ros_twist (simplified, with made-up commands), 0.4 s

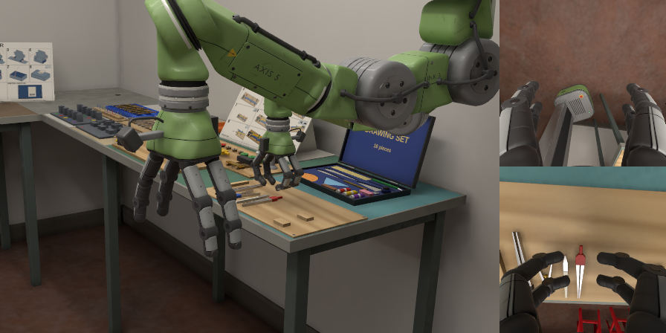R 497 -218 35, -1 -1 -100, -91 42 1, 45, tips 19 -34 137, 18 27 130, -18 27 130, -18 -27 130. L 320 531 217, 0 0 -100, 92 -38 0, 126, tips 18 74 147, 18 -74 147, -18 -74 147, -18 74 147. Base. Camera -54 1159 495, 40 -88 -26, -91 -42 3

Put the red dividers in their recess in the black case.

right_twist: {linear: {x: 0.009, y: 0.050, z: -0.028}, angular: {x: 0.01, y: -0.02, z: -0.13}}
right_gripper: {position: 0.038}
right_thumb: {thumb_x: 0.000, thumb_y: 0.010, thumb_z: -0.007}
right_index: {index_x: 0.000, index_y: -0.011, index_z: -0.005}
right_middle: {middle_x: 0.000, middle_y: -0.013, middle_z: -0.005}
right_ring: {ring_x: 0.000, ring_y: 0.013, ring_z: -0.005}
left_twist: {linear: {x: 0.000, y: 0.000, z: 0.000}, angular: {x: 0.00, y: 0.00, z: 0.00}}
left_gripper: {position: 0.126}
left_thumb: {thumb_x: 0.000, thumb_y: 0.000, thumb_z: 0.000}
left_index: {index_x: 0.000, index_y: 0.000, index_z: 0.000}
left_middle: {middle_x: 0.000, middle_y: 0.000, middle_z: 0.000}
left_ring: {ring_x: 0.000, ring_y: 0.000, ring_z: 0.000}
cmd_vel: {linear: {x: 0.000, y: 0.000}, angular: {z: 0.000}}
